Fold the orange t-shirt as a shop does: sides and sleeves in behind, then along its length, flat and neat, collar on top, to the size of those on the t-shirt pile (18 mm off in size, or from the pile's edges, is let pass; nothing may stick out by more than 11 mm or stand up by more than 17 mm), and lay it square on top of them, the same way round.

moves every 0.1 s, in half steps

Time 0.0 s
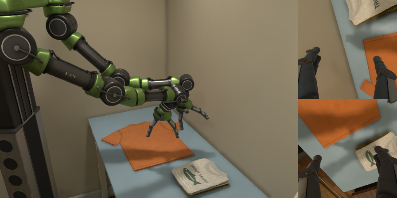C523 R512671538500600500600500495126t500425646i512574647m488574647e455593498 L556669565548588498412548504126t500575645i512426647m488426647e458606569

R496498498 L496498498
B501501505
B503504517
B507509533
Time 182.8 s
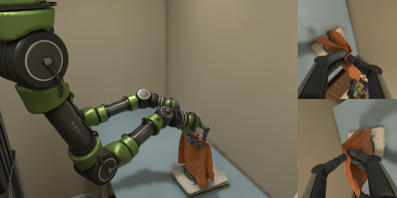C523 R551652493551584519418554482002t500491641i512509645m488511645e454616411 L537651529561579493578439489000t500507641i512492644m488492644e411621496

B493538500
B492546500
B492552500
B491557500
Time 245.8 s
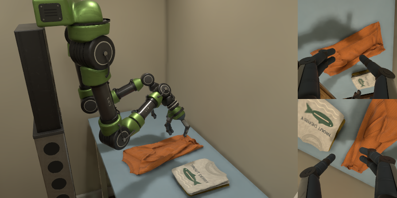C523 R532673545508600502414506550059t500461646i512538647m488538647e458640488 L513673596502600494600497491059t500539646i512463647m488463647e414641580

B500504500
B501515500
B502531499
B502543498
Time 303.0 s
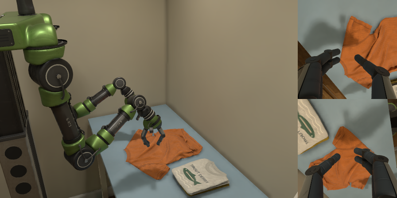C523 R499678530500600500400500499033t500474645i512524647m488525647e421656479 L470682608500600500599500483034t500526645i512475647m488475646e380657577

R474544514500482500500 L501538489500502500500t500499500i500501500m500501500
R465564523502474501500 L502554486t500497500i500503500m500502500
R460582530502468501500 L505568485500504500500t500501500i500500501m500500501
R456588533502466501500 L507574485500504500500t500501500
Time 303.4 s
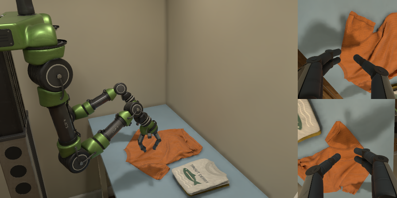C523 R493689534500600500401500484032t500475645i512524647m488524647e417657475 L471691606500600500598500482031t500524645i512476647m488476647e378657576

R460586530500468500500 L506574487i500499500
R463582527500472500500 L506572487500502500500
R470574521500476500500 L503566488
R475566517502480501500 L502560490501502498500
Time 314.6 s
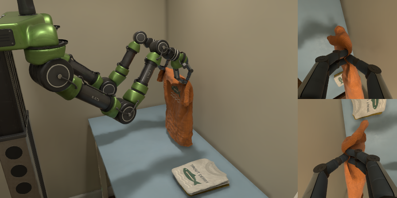C523 R545608569533594512411535471000t500494642i512506644m488506644e464625517 L521609635533594512594467498000t500506642i512494645m488493645e434628603

R530458512 L527458513
R521470507502500496500 L518470508502500496500
R512480503 L511478505
R504488500 L505488503
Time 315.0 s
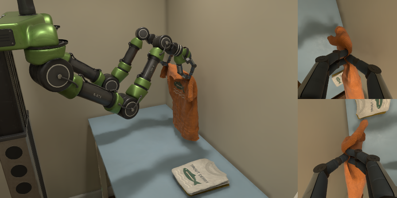C523 R549604571535593512412537471000t500494642i512506644m488506644e467620519 L525604637535593512594465497000t500506642i512494645m488493645e437623605

R501494498
hold
hold
hold
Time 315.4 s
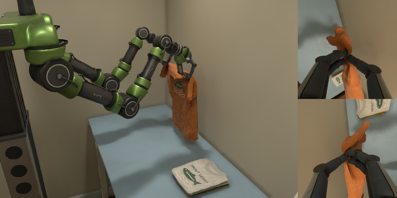C523 R549603571535593513412537471000t500494642i512506644m488506644e468620519 L525604637535593513594465497000t500506642i512494645m488493645e438623605

hold
hold
hold
hold
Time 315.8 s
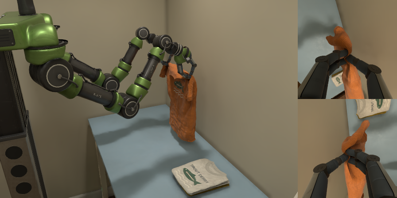C523 R549603571535593513412537471000t500494642i512506644m488506644e468620519 L525604637535593513594465497000t500506642i512494645m488493645e438623605

R498498495 L496496494
hold
hold
hold
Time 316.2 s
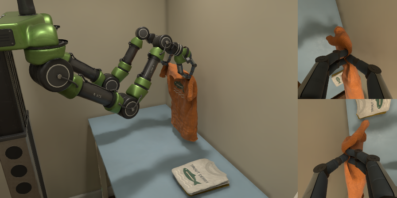C523 R549603571535593513412537471000t500494642i512506644m488506644e468620519 L525603636535593513594465497000t500506642i512494645m488493645e438623605

R497498497
hold
hold
hold
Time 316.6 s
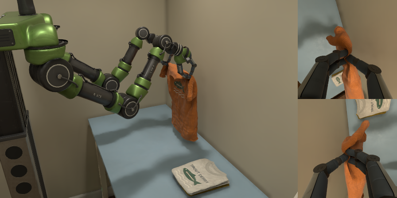C523 R549603571535593513412537471000t500494642i512506644m488506644e468620519 L525603636535593513594465497000t500506642i512494645m488493645e438623605

hold
hold
hold
hold
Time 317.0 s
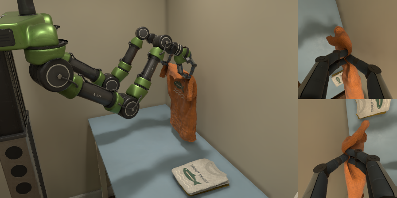C523 R549603571535593513412537471000t500494642i512506644m488506644e468620519 L525603636535593513594465497000t500506642i512494645m488493645e438623605

hold
hold
hold
hold
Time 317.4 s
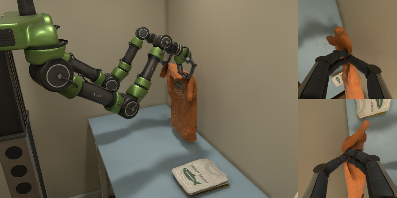C523 R549603571535593513412537471000t500494642i512506644m488506644e468620519 L525603636535593513594465497000t500506642i512494645m488493645e438623605

hold
hold
hold
hold
B500501500
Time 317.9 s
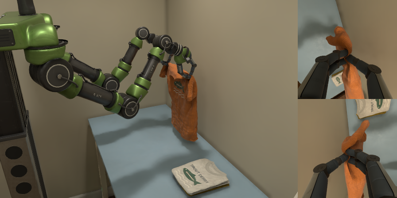C523 R549603571535593513412537471000t500494642i512506644m488506644e468620519 L525603636535593513594465497000t500506642i512494645m488493645e438623605

B500509499
B500522499
B500537498
B500546498
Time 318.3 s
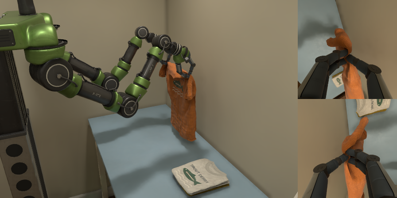C523 R547604576535593513412537471000t500494642i512506644m488506644e465620526 L523603641535593513594465497000t500506642i512494645m488493645e435623613

B501548498
B501541499
B500528499
B500512499
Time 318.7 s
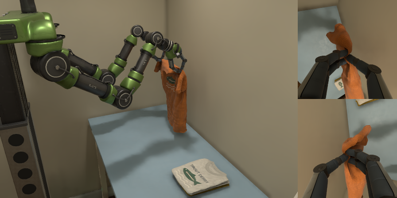C523 R540603597535593511412537471000t500494642i512506644m488506644e459620542 L516604662535593511594465497000t500506642i512494645m488493645e430623629

hold
hold
hold
hold
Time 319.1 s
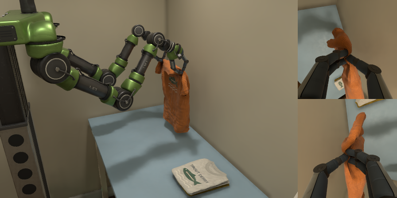C523 R542604591535593513411537472000t500494642i512506644m488506644e459620542 L518603657535593513594465496000t500506642i512494645m488493645e430623628

hold
hold
hold
hold
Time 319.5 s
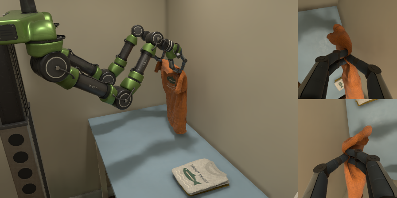C523 R540603595535593512412537471000t500494642i512506644m488506644e459620543 L517604661535593512594465497000t500506642i512494645m488493645e430623629

hold
hold
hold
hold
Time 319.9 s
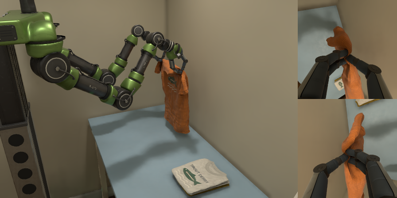C523 R541603593535593512412537472000t500494642i512506644m488506644e459620543 L518603659535593512594465497000t500506642i512494645m488493645e430623629

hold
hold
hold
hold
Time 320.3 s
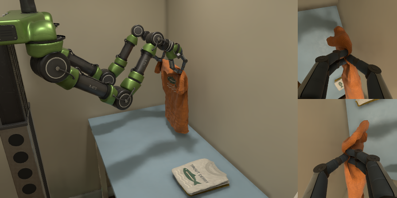C523 R541603594535593512412537472000t500494642i512506644m488506644e459620543 L517603660535593512594465497000t500506642i512494645m488493645e430623629

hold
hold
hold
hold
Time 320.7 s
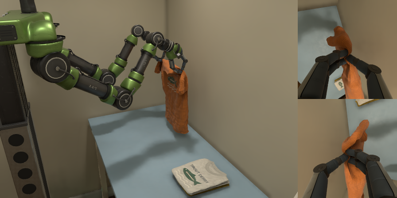C523 R541603594535593512412537472000t500494642i512506644m488506644e459620543 L517603660535593512594465497000t500506642i512494645m488493645e430623629

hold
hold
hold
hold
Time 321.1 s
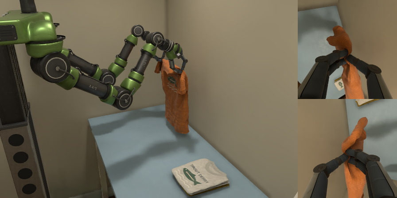C523 R541603594535593512412537472000t500494642i512506644m488506644e459620543 L517603660535593512594465497000t500506642i512494645m488493645e430623629

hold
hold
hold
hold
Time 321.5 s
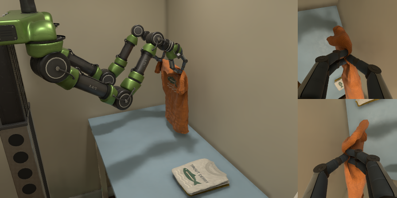C523 R541603594535593512412537472000t500494642i512506644m488506644e459620543 L517603660535593512594465497000t500506642i512494645m488493645e430623629

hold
R501498498 L501498498
R503500499 L503500499
R508500502501500498500 L507502503501500498500
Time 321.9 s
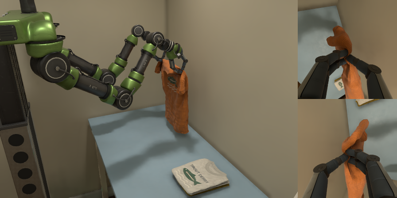C523 R541604594535593512412537472000t500494642i512506644m488506644e459620543 L518604660535593512594465497000t500506642i512494645m488493645e430623629

R514504504 L513504506
R519506507 L517506510
R523508508501500498500 L519508511501498498500
R524510509502500496500 L520510514502498496500
